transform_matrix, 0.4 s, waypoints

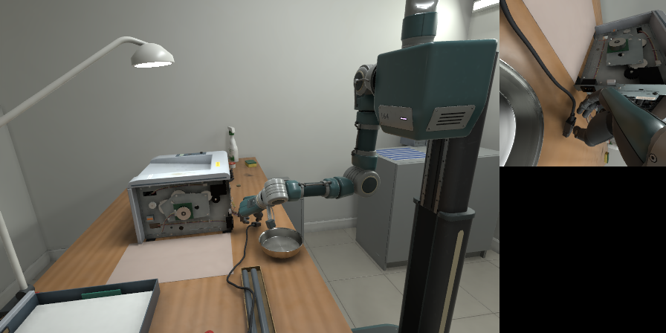R 474 -248 44, -17 -61 -77, 97 -24 -3, 24, tips 15 27 124, 24 66 125, 6 66 126, -10 40 66, -22 39 59. Camera 562 660 530, -9 -95 -28, -99 11 -5
matrix: 0.169 0.970 -0.172 0.474 0.752 -0.240 -0.614 -0.248 -0.637 -0.026 -0.770 0.044; gripper: 0.024; thumb: 0.015 0.027 0.124; index: 0.024 0.066 0.125; middle: 0.006 0.066 0.126; ring: -0.010 0.040 0.066; little: -0.022 0.039 0.059

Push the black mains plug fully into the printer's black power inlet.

matrix: 0.167 0.971 -0.170 0.473 0.753 -0.237 -0.614 -0.247 -0.637 -0.026 -0.771 0.034; index: 0.023 0.065 0.126; middle: 0.006 0.067 0.125; ring: -0.010 0.040 0.065; little: -0.021 0.039 0.059
